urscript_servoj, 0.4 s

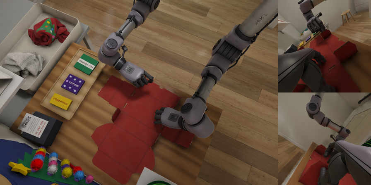R joints -4 4 102 72 -90 -81, 359 -78 53, 2 51 -86, 3 86 51, 18, tips 16 25 108, 23 73 110, 5 43 75, -11 40 66, -27 38 60. L joints 11 -10 88 28 -96 -83, 442 102 17, 1 -1 -100, -2 100 -1, 78, tips 15 0 124, 25 -93 125, 5 -95 125, -15 -94 122, -38 -93 108. Torso joints 630. Base. Camera 656 105 890, -27 -20 -94, -53 85 -3
servoj([-0.0685, 0.0720, 1.7879, 1.2543, -1.5789, -1.4107]) # right
rq_move(206) # right
set_thumb([0.016, 0.025, 0.108]) # right
set_index([0.023, 0.073, 0.110]) # right
set_middle([0.005, 0.043, 0.075]) # right
set_ring([-0.011, 0.040, 0.066]) # right
set_little([-0.027, 0.038, 0.060]) # right
servoj([0.1955, -0.1679, 1.5441, 0.4944, -1.6824, -1.4563]) # left
rq_move(47) # left
set_thumb([0.015, 0.000, 0.124]) # left
set_index([0.025, -0.093, 0.125]) # left
set_middle([0.005, -0.095, 0.125]) # left
set_ring([-0.015, -0.094, 0.122]) # left
set_little([-0.038, -0.093, 0.108]) # left
set_torso([0.630])
set_base([0.000, 0.000, 0.0000])

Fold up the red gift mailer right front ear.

servoj([-0.0554, -0.0297, 1.6822, 1.1742, -1.5606, -1.5041]) # right
rq_move(192) # right
set_thumb([0.015, 0.019, 0.110]) # right
set_middle([0.005, 0.044, 0.075]) # right
set_ring([-0.011, 0.040, 0.065]) # right
servoj([0.1874, -0.1690, 1.5221, 0.4832, -1.6639, -1.4586]) # left
rq_move(85) # left
set_thumb([0.017, -0.007, 0.125]) # left
set_middle([0.005, -0.092, 0.127]) # left
set_base([0.000, 0.000, -0.0006])
